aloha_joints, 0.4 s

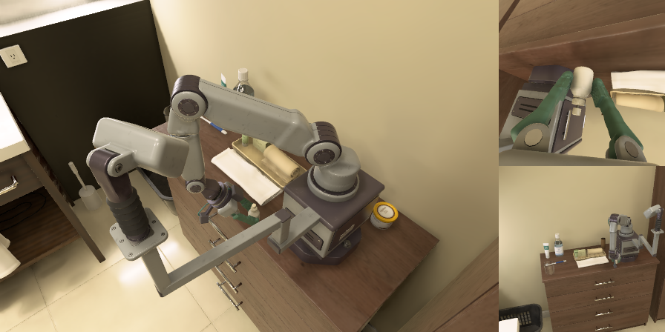R joints -52 60 122 -7 38 0, 138 149 69, -33 -54 -77, 85 -53 0, 31. Camera -271 493 832, 53 -44 -73, -64 -77 0
[-0.902, 1.041, 2.123, -0.120, 0.671, 0.006, 0.31]

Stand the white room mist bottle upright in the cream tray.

[-0.733, 0.994, 2.139, -0.536, 0.710, 0.000, 0.27]
